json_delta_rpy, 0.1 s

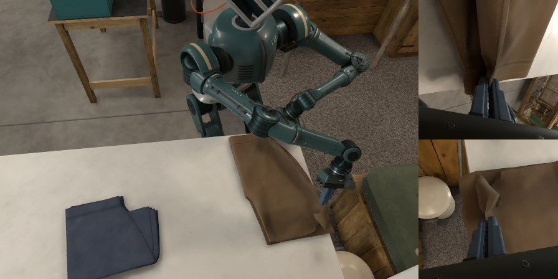R 615 -57 53, 25 -45 -86, -41 -85 33, 3. L 254 -22 39, -25 -61 -75, -29 -69 66, 5. Base. Camera 775 -654 1086, -48 32 -82, 55 83 0

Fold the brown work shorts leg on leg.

{"right": {"position": {"x": 0.1, "y": 0.0, "z": -2.3}, "rotation": {"roll": -1.1, "pitch": 0.0, "yaw": -0.2}, "grip": 0.05}, "left": {"position": {"x": 0.1, "y": 0.3, "z": -1.3}, "rotation": {"roll": -1.9, "pitch": 0.6, "yaw": 0.0}, "grip": 0.02}}
